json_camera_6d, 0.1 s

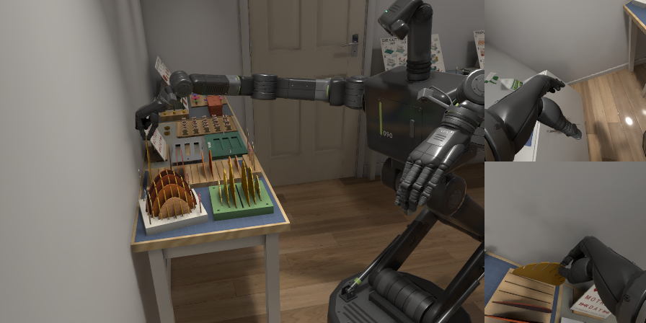R -333 -86 1381, -14 91 39, -99 -11 -11, 0, tips 15 39 124, 17 51 125, 7 44 71, -10 40 63, -21 39 58. L 362 64 803, 6 91 40, 87 -24 43, 96, tips 15 12 123, 21 -106 124, 4 -106 125, -13 -107 122, -28 -104 102. Base. Camera 629, -5 -91 -40
{"right": {"position": [-0.333, -0.086, 1.381], "rotation": [0.058, 0.402, -0.914, -0.988, -0.106, -0.110], "gripper": 0.000, "thumb": [0.015, 0.039, 0.124], "index": [0.017, 0.051, 0.125], "middle": [0.007, 0.044, 0.071], "ring": [-0.010, 0.040, 0.063], "little": [-0.021, 0.039, 0.058]}, "left": {"position": [0.362, 0.064, 0.803], "rotation": [-0.487, -0.324, 0.811, 0.872, -0.241, 0.427], "gripper": 0.096, "thumb": [0.015, 0.012, 0.123], "index": [0.021, -0.106, 0.124], "middle": [0.004, -0.106, 0.125], "ring": [-0.013, -0.107, 0.122], "little": [-0.028, -0.104, 0.102]}, "base": [0.000, 0.000, 0.000]}

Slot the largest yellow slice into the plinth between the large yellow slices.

{"right": {"position": [-0.331, -0.090, 1.379], "rotation": [0.059, 0.403, -0.913, -0.989, -0.104, -0.109], "gripper": 0.000, "thumb": [0.016, 0.051, 0.120], "index": [0.019, 0.039, 0.121], "middle": [0.007, 0.044, 0.068], "ring": [-0.010, 0.040, 0.060], "little": [-0.020, 0.039, 0.056]}, "left": {"position": [0.361, 0.064, 0.803], "rotation": [-0.487, -0.325, 0.811, 0.872, -0.240, 0.428], "gripper": 0.096, "thumb": [0.015, 0.012, 0.123], "index": [0.021, -0.106, 0.124], "middle": [0.004, -0.106, 0.125], "ring": [-0.013, -0.107, 0.122], "little": [-0.028, -0.104, 0.102]}, "base": [0.000, 0.000, 0.000]}
